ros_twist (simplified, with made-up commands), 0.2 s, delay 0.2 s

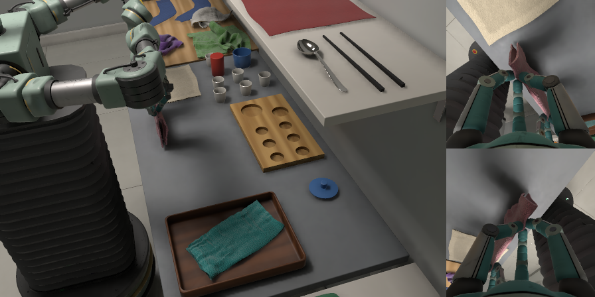R 414 -72 140, 0 0 -100, -100 -1 0, 6, tips 0 -3 143, 11 11 148, -10 11 148. L 414 92 140, 0 0 -100, 100 1 0, 9, tips 0 5 144, 11 -13 148, -9 -12 147. Base. Camera 389 -1199 899, 15 75 -65, 97 -25 -6

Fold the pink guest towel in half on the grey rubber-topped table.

right_twist: {linear: {x: -0.041, y: 0.000, z: 0.028}, angular: {x: 0.00, y: 0.00, z: 0.00}}
right_gripper: {position: 0.004}
right_thumb: {thumb_x: 0.000, thumb_y: 0.000, thumb_z: 0.000}
right_index: {index_x: 0.000, index_y: 0.000, index_z: 0.000}
right_middle: {middle_x: 0.000, middle_y: 0.000, middle_z: 0.000}
left_twist: {linear: {x: -0.045, y: -0.003, z: 0.028}, angular: {x: 0.00, y: 0.00, z: 0.00}}
left_gripper: {position: 0.005}
left_thumb: {thumb_x: 0.000, thumb_y: 0.000, thumb_z: 0.000}
left_index: {index_x: 0.000, index_y: 0.000, index_z: 0.000}
left_middle: {middle_x: 0.000, middle_y: 0.000, middle_z: 0.000}
cmd_vel: {linear: {x: 0.000, y: 0.000}, angular: {z: 0.00}}
